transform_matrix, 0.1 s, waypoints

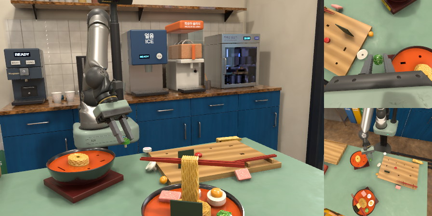R 613 44 983, 51 27 -82, 47 -88 0, 26. Base. Camera 1393 -101 1224, -93 32 -19, 33 94 -3
matrix: 0.722 0.471 0.507 0.613 0.387 -0.882 0.268 0.044 0.573 0.002 -0.819 0.983; gripper: 0.026
base: 0.000 0.000 0.000

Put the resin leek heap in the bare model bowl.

matrix: 0.736 0.444 0.511 0.628 0.367 -0.896 0.250 0.020 0.568 0.003 -0.823 0.987; gripper: 0.000
